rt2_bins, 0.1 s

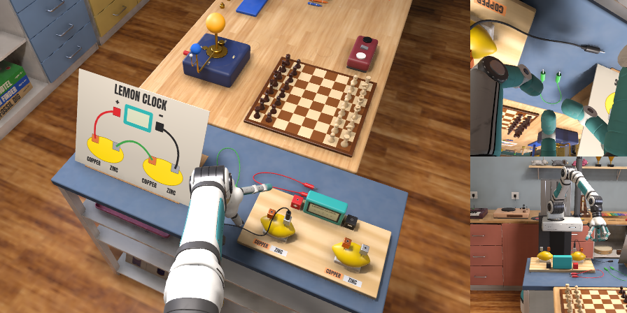R 693 257 141, 37 9 -92, 43 87 25, 31, tips 0 -23 133, 113 -37 129, 14 19 133, -14 19 132, -113 -37 129. Base. Camera 237 17 1008, 55 26 -79, 42 -91 0

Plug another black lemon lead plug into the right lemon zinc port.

0 128 137 126 126 144 117 206 128 128 128 128 128 128 128 128 128 128 128 128 128 128 128 128 128 128
